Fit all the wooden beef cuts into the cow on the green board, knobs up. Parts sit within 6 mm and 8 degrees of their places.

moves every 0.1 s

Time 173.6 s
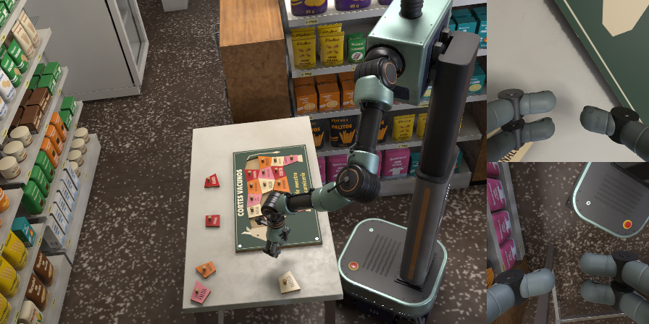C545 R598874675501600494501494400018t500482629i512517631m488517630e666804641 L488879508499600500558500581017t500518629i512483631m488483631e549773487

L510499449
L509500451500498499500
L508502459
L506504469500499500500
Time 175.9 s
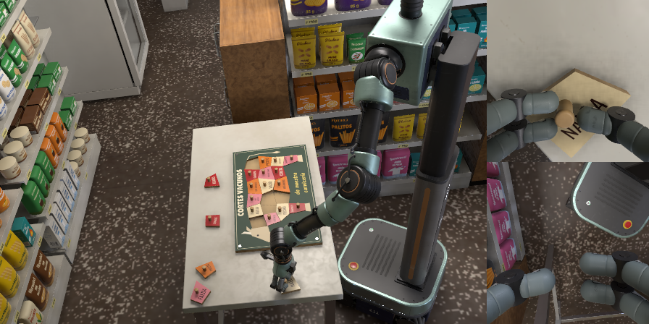C545 R598874675501600494501494400018t500482629i512517631m488517630e666804641 L492889483500600500556500583013t500515629i512485631m488485630e551777489

Lt500501500
Lt500499499i500502499m500501499
Lt500501500i500501500m500501500
Lt500499500i500501500m500501500
Lt500496501i500504501m500504501
hold
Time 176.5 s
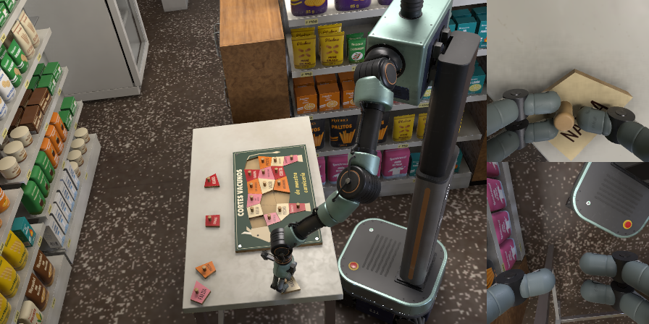C545 R598874675501600494501494400018t500482629i512517631m488517630e666804641 L492890483500600500556500583012t500515629i512487630m488486630e551778490

Lt500496500i500505500m500505500
Lt500496500i500506500m500505500
Lt500501500i500501500m500505500
Lm500505500
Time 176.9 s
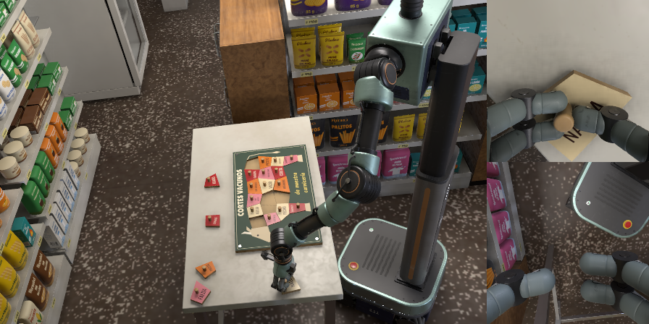C545 R598874675501600494501494400018t500482629i512517631m488517630e666804641 L492890483500600500556500583002t500511630i512491632m488491631e551778490

Lt500499499i500502499m500501499
Li500503498
Lt500497499m500500499
L500495500
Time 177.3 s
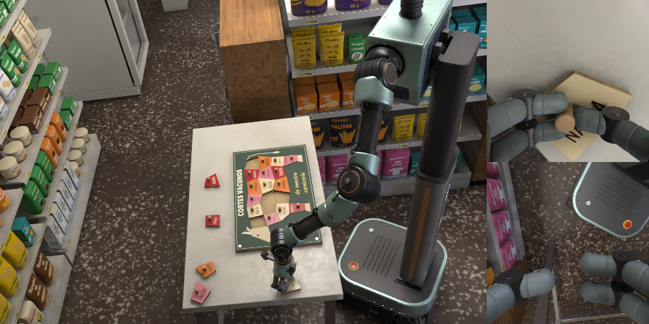C545 R598874675501600494501494400018t500482629i512517631m488517630e666804641 L492890483500600500556500583002t500512630i512492631m488492631e551778490

L500489500
L500481500
L501473501
L501472501
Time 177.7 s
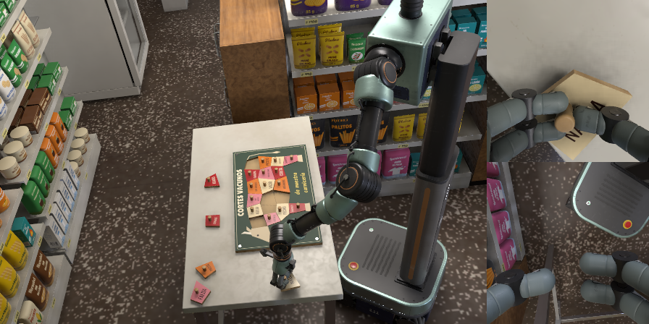C545 R598874675501600494501494400018t500482629i512517631m488517630e666804641 L491883482499600499556501583002t500511630i512492631m488492631e549769485

L501477501
L501487502
hold
hold
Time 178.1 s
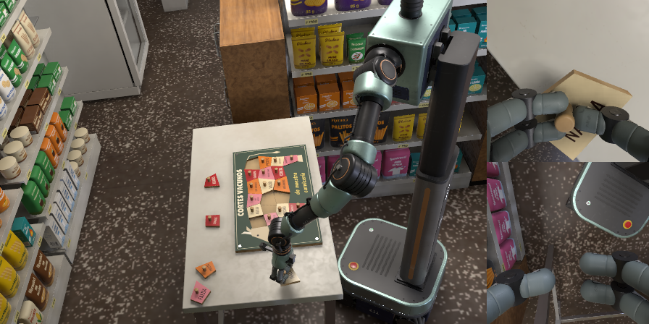C545 R598874675501600494501494400018t500482629i512517631m488517630e666804641 L492877483500600500556501583002t500511630i512492631m488492631e545759482

L500498500
hold
hold
B501503497
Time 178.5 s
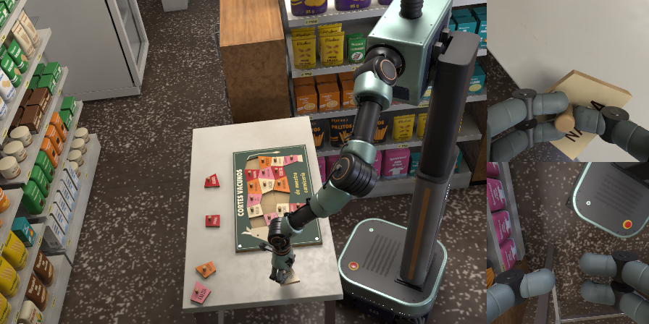C545 R598874675501600494501494400018t500482629i512517631m488517630e666804641 L491877483500600500556500583002t500511630i512492631m488492631e545759482

B504513487
B509527472
L498502499500500499500 B514540458
B517550448
